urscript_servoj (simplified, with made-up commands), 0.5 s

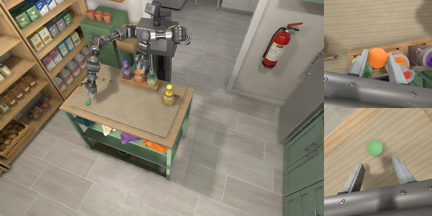R joints 105 28 -126 58 -63 6 -25, 723 -424 75, 31 -21 -93, -55 -84 1, 60. L joints 128 3 -100 102 -69 20 -16, 483 -27 239, 24 -13 -96, -50 -87 -1, 40. Torso joints 685. Base. Camera 1609 432 1341, -58 -15 -80, -24 97 -1
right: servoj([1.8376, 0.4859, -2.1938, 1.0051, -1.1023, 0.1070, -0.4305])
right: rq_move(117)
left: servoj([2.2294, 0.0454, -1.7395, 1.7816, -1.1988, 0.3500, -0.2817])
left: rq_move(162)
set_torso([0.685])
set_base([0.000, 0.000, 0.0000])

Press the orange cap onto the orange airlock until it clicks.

right: servoj([1.7128, 0.3723, -2.2360, 0.6038, -1.0358, 0.2827, -0.6641])
left: servoj([2.3546, -0.0280, -1.6622, 1.8450, -1.1696, 0.4546, -0.1072])
left: rq_move(172)
set_base([0.000, 0.000, -0.0001])
